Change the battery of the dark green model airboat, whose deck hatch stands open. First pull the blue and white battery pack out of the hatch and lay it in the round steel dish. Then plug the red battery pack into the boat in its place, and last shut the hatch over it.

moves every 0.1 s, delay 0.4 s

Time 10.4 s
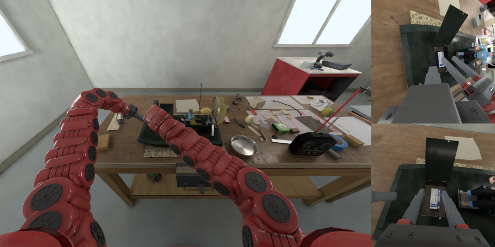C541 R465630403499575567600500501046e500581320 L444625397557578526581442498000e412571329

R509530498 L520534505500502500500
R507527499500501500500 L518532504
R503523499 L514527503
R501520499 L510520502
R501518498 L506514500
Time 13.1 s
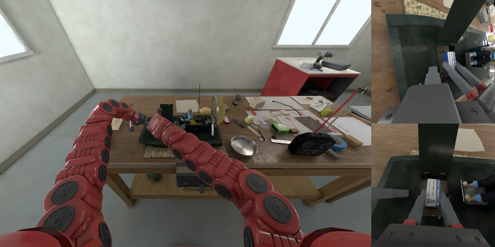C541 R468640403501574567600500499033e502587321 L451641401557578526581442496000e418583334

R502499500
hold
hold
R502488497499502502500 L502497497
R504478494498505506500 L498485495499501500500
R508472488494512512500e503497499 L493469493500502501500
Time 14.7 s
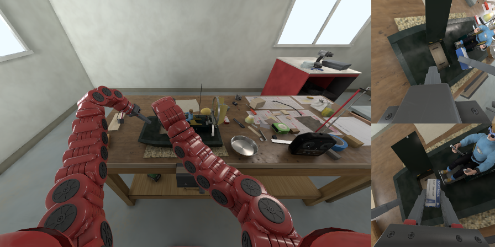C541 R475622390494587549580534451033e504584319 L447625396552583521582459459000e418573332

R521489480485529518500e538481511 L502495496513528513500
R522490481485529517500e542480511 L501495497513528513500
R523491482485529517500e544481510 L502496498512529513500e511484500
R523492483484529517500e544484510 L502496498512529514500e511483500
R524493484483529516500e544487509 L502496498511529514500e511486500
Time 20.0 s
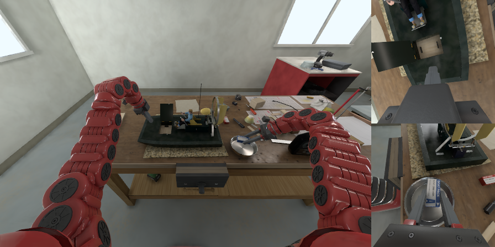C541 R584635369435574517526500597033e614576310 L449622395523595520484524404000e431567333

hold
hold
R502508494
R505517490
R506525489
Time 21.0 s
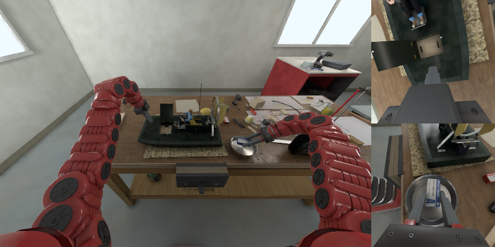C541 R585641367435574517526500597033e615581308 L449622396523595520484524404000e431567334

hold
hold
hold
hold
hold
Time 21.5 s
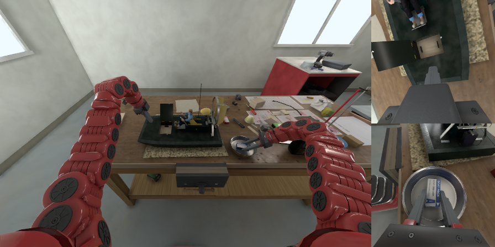C541 R585647366434573517526500597041e615584308 L449622396523595520484524404000e431567334

hold
R500488500
R500476500500501500500
R499462505500503499500e498475501
R498457510500506499500e497477501
R496466520500510499500e495491503
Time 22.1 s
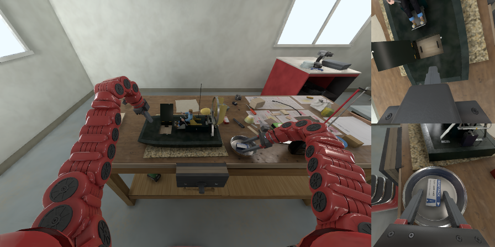C541 R585647366434573518526500597052e615584308 L449622396523595520484524404000e431567334

R495479529500515500500e492501506
R493492535500517500500e489505508 L500499499
R493499536501519500500e487508508 Le501499501
R493500536502519500500e486510507
R494499535502520500503
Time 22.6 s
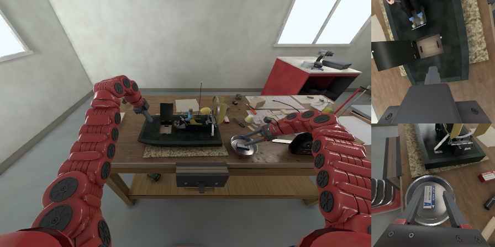C541 R585633371437574523533499594052e614577308 L449621396523595520484524404000e431566334

R494498535502520501500
R494499534502520500500e483504508
R494500534502519500500e483506507
R494499534503519500500
R494500533502519501500e481504509 Le501498500
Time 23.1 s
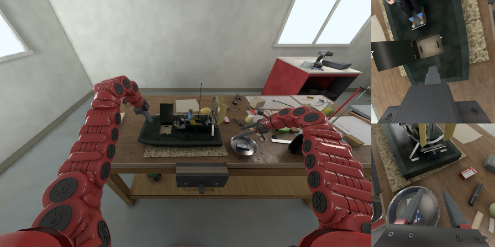C541 R582632386445574539557499582052e608578311 L449621395523595520484524404000e431566333

R495499532503520501500e481506509
R495500532503520501500e479508510 Le501496502
R494499531503519501500
R495501531504519501500e477502514
R495503530504519501500e476501514
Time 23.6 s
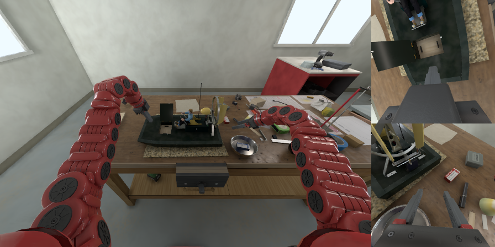C541 R580631401457572554577498564055e601578314 L449620395523595520484524404000e431565333

R494504530504519501500e475502514
R494506529504519502500e474498515
R493507527504519502500e471496518
R495508527505519501500e468493521
R496511525505518501500e466491524
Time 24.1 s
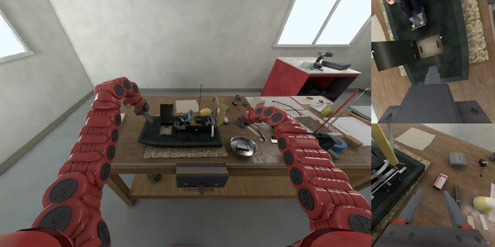C541 R578634414472569567591498541055e592581319 L449622395523595520484524404000e431567333

R496513523505517501500
R498513518504514501500
R498509513503511500500
hold
hold
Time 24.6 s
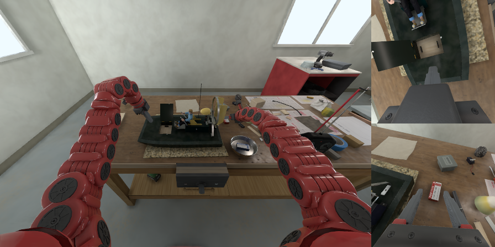C541 R576637426488564576599500516055e580578327 L449622395523595520484524404000e431567333

hold
hold
R500499499
hold
hold
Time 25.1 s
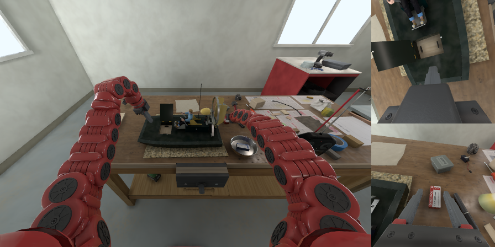C541 R575641431497562579600500504055e574577331 L449622395523595520484524404000e431567333

hold
R500498498
R500500498
R502507497501501500500
R505515497
R505520500
R504521503500501500500
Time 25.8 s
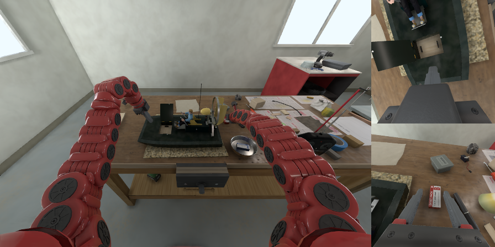C541 R575641431497562579600500504055e574577331 L449622395523595520484524404000e431567333

R501519505
R500517505
R500511503
hold
R501504500499500500460
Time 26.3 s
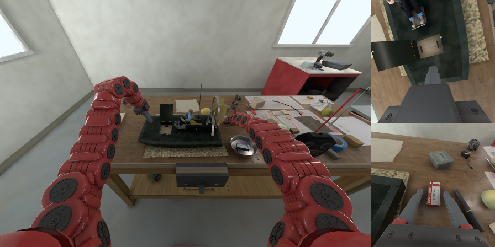C541 R577648432498561579600500503055e575584333 L449622395523595520484524404000e431567333

R501504500499500500460
R501504500499500500460
R501504500500500500464
hold
hold
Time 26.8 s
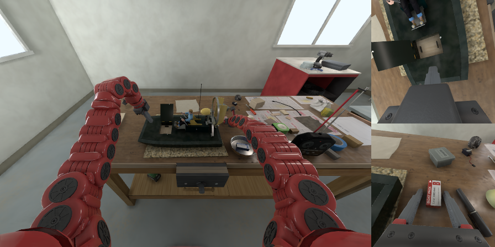C541 R577651434498561579600500503044e575587335 L449622396523595520484524404000e431567334

hold
hold
R501492500
R501480499
R500461498500499500500
R499446495500497500500
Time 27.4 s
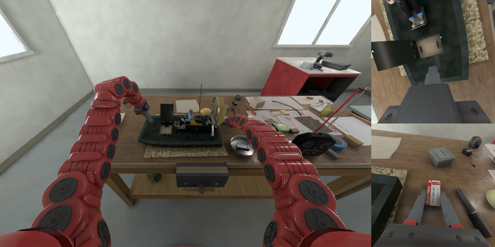C541 R577650434498561579600500503033e575587335 L449622396523595520484524404000e431567334

R498435492500492501500
R497430490500488501500e524475483
R495429487500485502500e532487479
R495428484501485501500e531492480
R494428480502485501500e528490482
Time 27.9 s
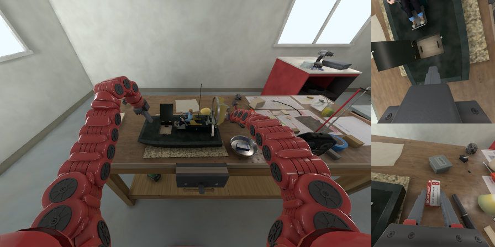C541 R577636432496561579600500505033e575575332 L449622395523595520484524404000e431567333

R491429476503486501500e524489483 Le502497502
R487432471503486500500
R482435468503486500500
R477440464503486500500
R470445463503485500500e505498489
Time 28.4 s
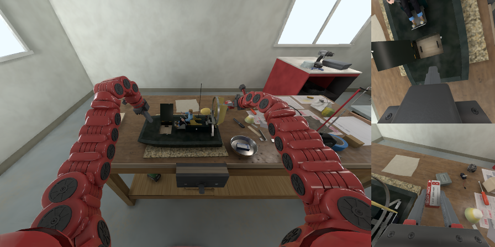C541 R574607426480560577597500525033e586567323 L449622395523595520484524404000e431567333

R462452460503484499500e498505494 Le500499502
R456459459502483499500
R451469459501483498500
R446479461500482499500e484504502
R443491464499482499500e478511507
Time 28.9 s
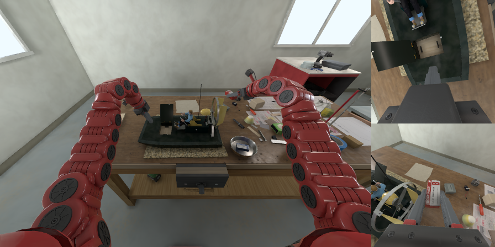C541 R564583412466557574590498543033e590565316 L449622395523595520484524404000e431567334

R441501468498482499500
R439510472497482498500
R438516475497482498500e469513511
R436521477497482499500e465518512
R436526480497483500500e463521512
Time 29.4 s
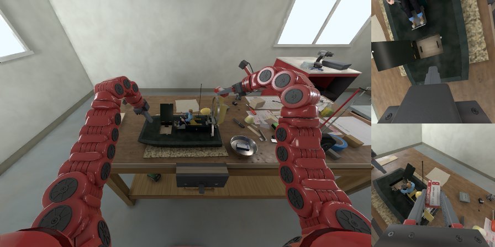C541 R542575397450558564577496564033e583568316 L449622396523595520484524404000e431567334

R436532484496484500500e459525514
R437535486496485500500e458525513
R438538489497486500500e455530514
R440540491498487500500e458528511
R442542493499488500500
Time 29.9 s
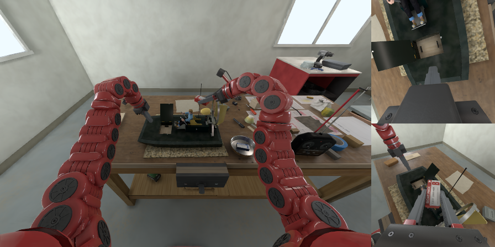C541 R516585388436561548559498581033e568576320 L449622395523595520484524404000e431567333

R444543494499489500500e463526505
R446545494499490500500e462529505
R448546495500491500500
R449548495501492501500
R451548495502493501500e469529500
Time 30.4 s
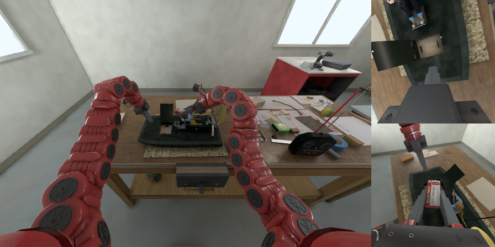C541 R491602385429562532542501591033e551587324 L449622395523595520484524404000e431567333

R456548495502494501500e469532499
R461547495502495501500
R474543496
R486536498
R497527499501500500500
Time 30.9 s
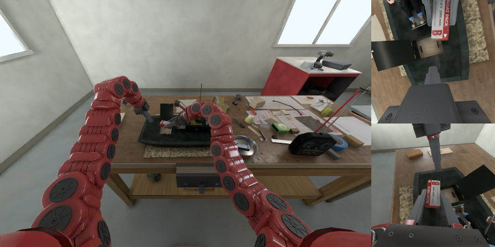C541 R469622383425561523530501595033e536600324 L449622395523595520484524404000e431567333

R501521499
R502512499
R501505500500500500519
hold
R501500499
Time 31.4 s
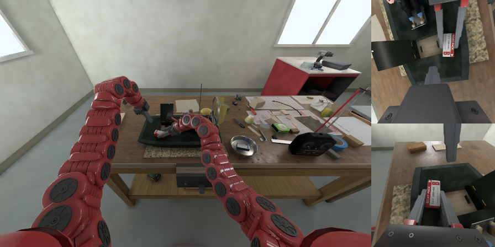C541 R462638383424561522527500596033e530610322 L449622395523595520484524404000e431567333

hold
hold
hold
R501488500
R502475499501500500503 L501499498500501500513
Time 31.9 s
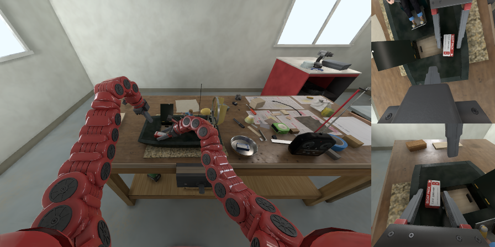C541 R462640383424561521527500596052e531611322 L449622396523595520484524404000e431567334

R505456496503501500500 L506503495498502500500
R510444491505502501508 L512507489495503501539
R515436489507504502500 L520514482491504502500
R520432490509505503507 L526519477488505502529
R526432499512506503500 L530523473487506502500
R530434508514507503506 L529522473487506502500
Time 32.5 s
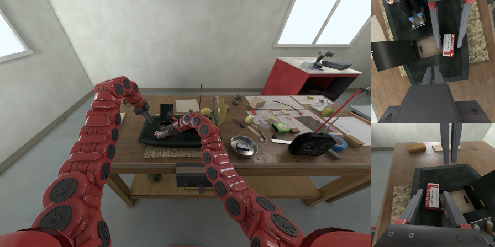C541 R463631382424561523528499596060e530606321 L450623395523596518483523404020e432567334

R533436517516508503500 L525519477489505502500
R536437524517509504506 L518514482491504502500
R537439529518509504500 L511507489
R539440533518509504500
R538444533517508503500
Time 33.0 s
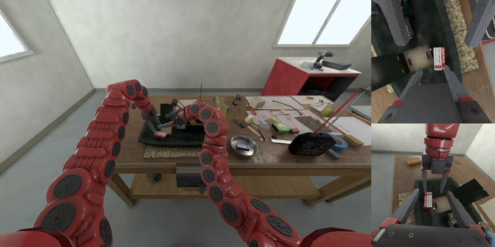C541 R473604382424553539536485592073e529598318 L460631386521598500475506403056e441566337

R536448532516508504500
R530458526513507503500 L500499498
R523468519511505503500
R513480510
R506489504
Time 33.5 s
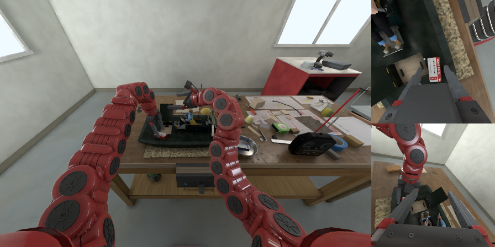C541 R488579395428537559548466581079e541590322 L464634383520598494472500404056e444565337

hold
hold
hold
hold
hold
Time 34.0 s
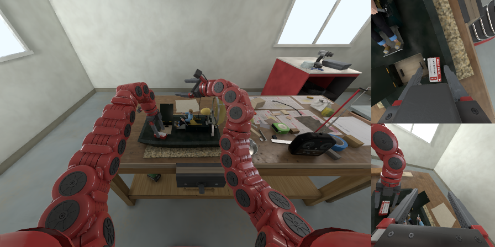C541 R495569401430528566553458574079e546587324 L464634383520598494472500404056e443566337

L501499498
R500500499
hold
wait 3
L498500498500499500500
L495502498500498500500
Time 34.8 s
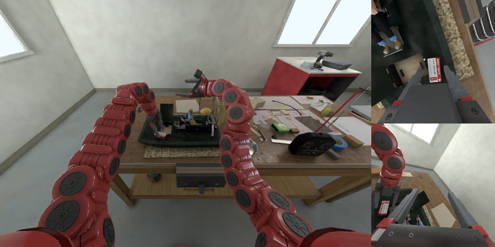C541 R495569401431528566553458573079e546587324 L464634382520598494472500404056e444566337

L496506498
L498510498
L501513498
L502513498
L501509498
hold
